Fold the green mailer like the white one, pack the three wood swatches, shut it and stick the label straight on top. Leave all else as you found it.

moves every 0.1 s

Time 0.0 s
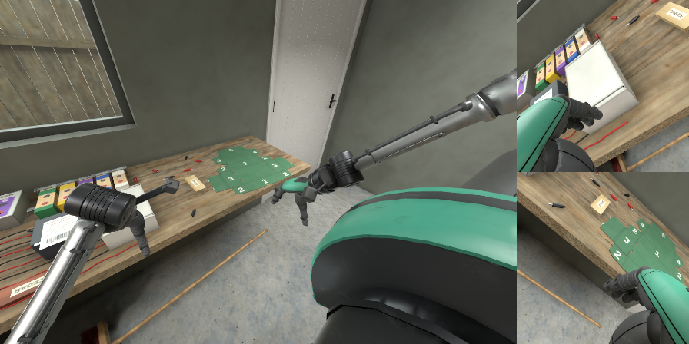C533 R529594342500600499432500573096t515488623i521606624m504606625r487607622l472604602e586482287 L430594319500600500568500426096t515512623i521394624m504394625r487393622l472396602e429588228 E457531

hold
R500496500e501498499 L500496500e506500500
R500489500e504492499 L500488500e516496501
R500481500e506486499 L501481500e523489500
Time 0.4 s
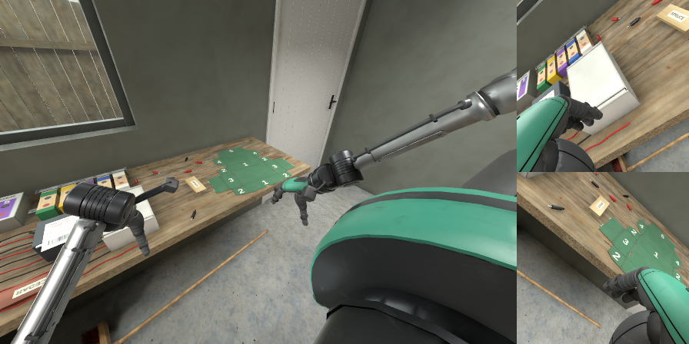C533 R528593343500600499432500573096t515488623i521606624m504606625r487607622l472604602e587482287 L430593319500600500568500426096t515512623i521394624m504394625r487393622l472396602e431589229 E457531

R501478500e508483501 L501478499e524485499
R501482499e508486502 L501483499e523487499
R500491500e506494502 Le521494500
Re504500502
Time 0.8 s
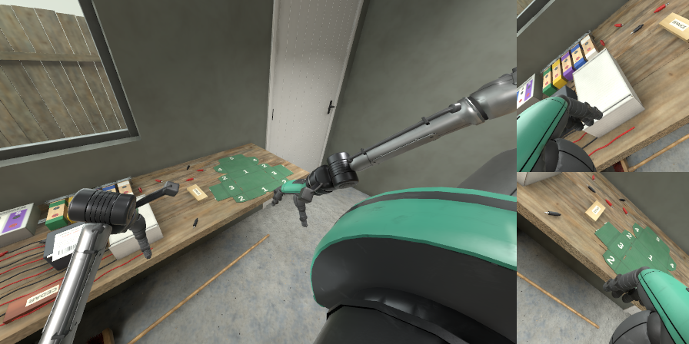C532 R527595345500600499432500573096t515488623i521606624m504606625r487607622l472604602e587485289 L428595321500600500568500426096t515512623i521394624m504394625r487393622l472396602e439593231 E457531

hold
hold
hold
hold
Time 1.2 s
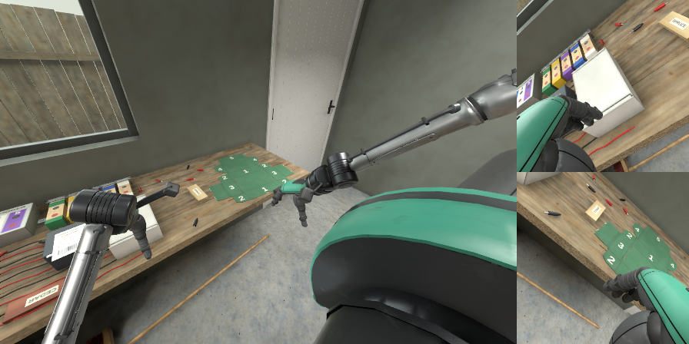C532 R527595345500600499431500573096t515488623i521606624m504606625r487607622l472604602e588485289 L428595321500600500568500426096t515512623i521394624m504394625r487393622l472396602e440593231 E457531

E504500
E521502
E550505
E585509
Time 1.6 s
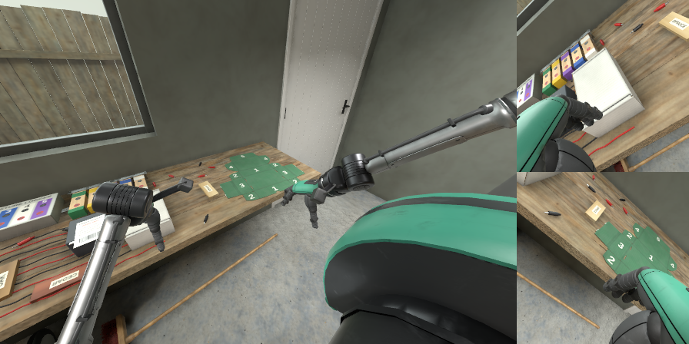C532 R534594343500600499436500577096t515488623i521606624m504606625r487607622l472604602e592485283 L435595325500600500563500422096t515512623i521394624m504394625r487393622l472396602e440593235 E461531

E617512
E638514
E646515
E640515
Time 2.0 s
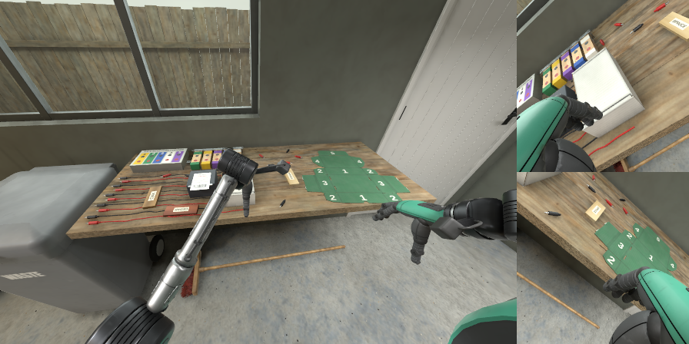C536 R593593306499600500489500599096t515488623i521606624m504606625r487607622l472604602e608483225 L500593346500600500509500400096t515512623i521394624m504394625r487393622l472396602e455591268 E494534

E619512
E587509
hold
hold
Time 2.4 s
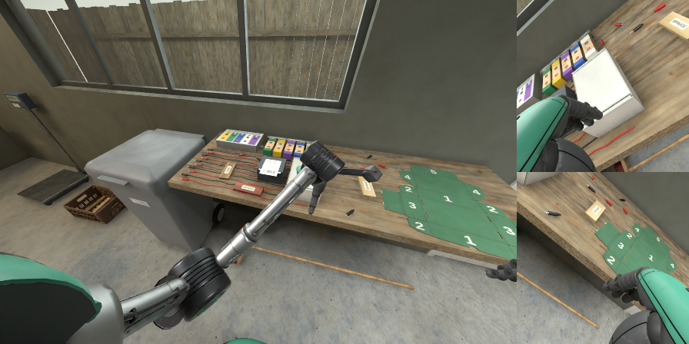C538 R615592269499600500525500597096t515488623i521606624m504606625r487607622l472604602e600482188 L542592339500600500474500404096t515512623i521394624m504394625r487393622l472396602e472590282 E515536

hold
hold
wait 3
B501499500
B503495499
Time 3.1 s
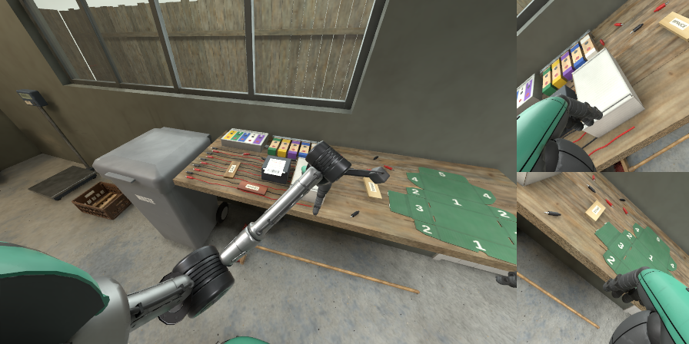C538 R615592267499600500527500596096t515488623i521606624m504606625r487607622l472604602e600482186 L544592339501600500472500404096t515512623i521394624m504394625r487393622l472396602e473590282 E516537

R500500500 B506488497
B510480495
B514472494
B517465492
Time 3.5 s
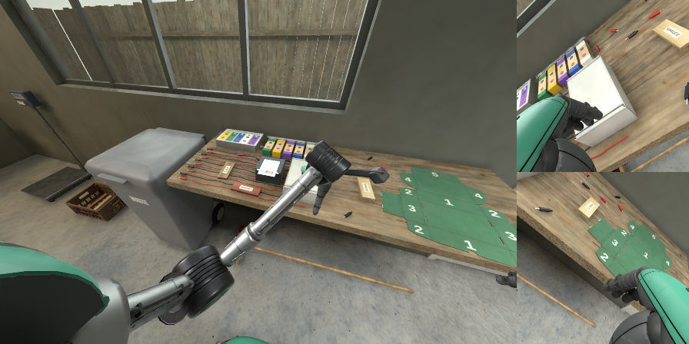C538 R616592267500600500527500596096t515488623i521606624m504606625r487607622l472604602e601482186 L544592339501600500472500404096t515512623i521394624m504394625r487393622l472396602e474590283 E516537

B520459491
B523453489
B526448489
B529443487
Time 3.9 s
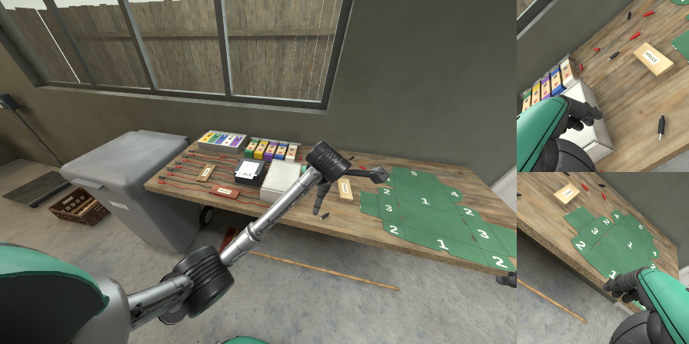C538 R615592267499600500527500596096t515488623i521606624m504606625r487607622l472604602e600482186 L544592339501600500472500404096t515512623i521394624m504394625r487393622l472396602e474590282 E516537

B531439486
B532436485
B533434485
B533432485
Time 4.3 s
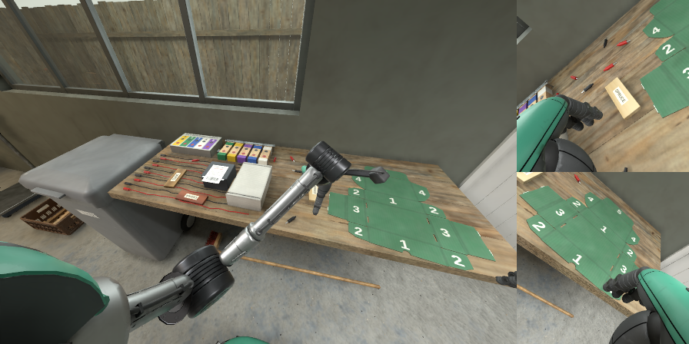C538 R615592267499600500527500596096t515488623i521606624m504606625r487607622l472604602e600482186 L544592339500600500472500404096t515512623i521394624m504394625r487393622l472396602e473590282 E516537

B534431485
B533432485
B533433485
B532435485
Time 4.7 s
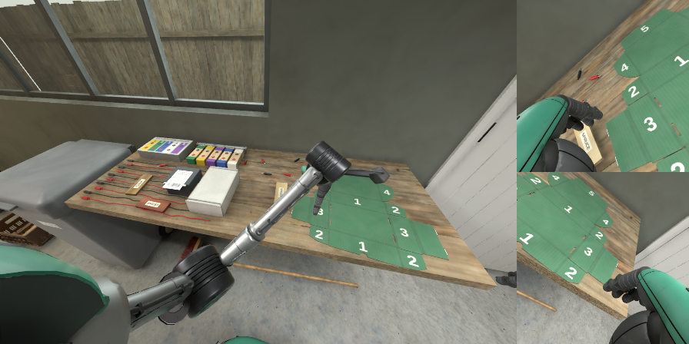C538 R615592267499600500527500596096t515488623i521606624m504606625r487607622l472604602e599482186 L544592339500600500472500404096t515512623i521394624m504394625r487393622l472396602e473590282 E516537

B531438486
B529442487
B527446488
B525451489
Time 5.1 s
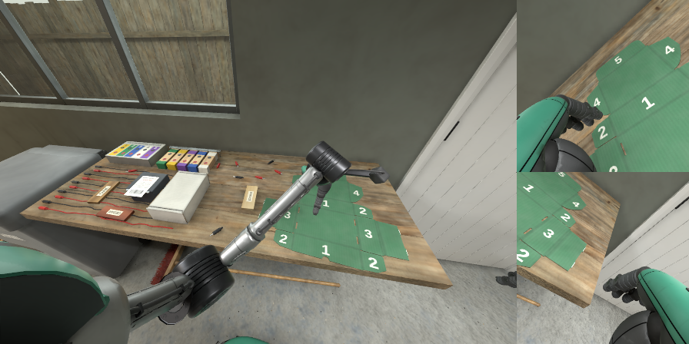C538 R615592267499600500527500596096t515488623i521606624m504606625r487607622l472604602e599482186 L544592339500600500472500404096t515512623i521394624m504394625r487393622l472396602e472590282 E516537

B522456490
B519463491
B515470493
B511478495
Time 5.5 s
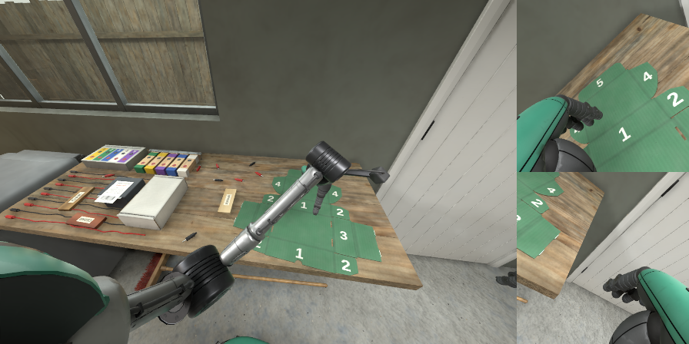C538 R615592267499600500527501596096t515488623i521606624m504606625r487607622l472604602e599482186 L544593339500600500472500404096t515512623i521394624m504394625r487393622l472396602e472590282 E516537

B507485497
B504492498
hold
hold
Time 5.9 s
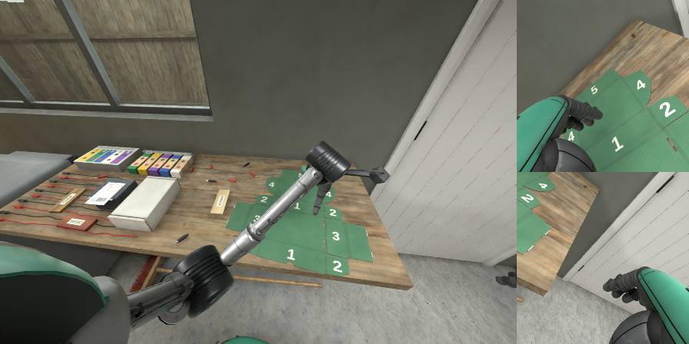C538 R615592267499600500527500596096t515488623i521606624m504606625r487607622l472604602e599482186 L544592339500600500472500404096t515512623i521394624m504394625r487393622l472396602e472590282 E516537

hold
hold
hold
hold
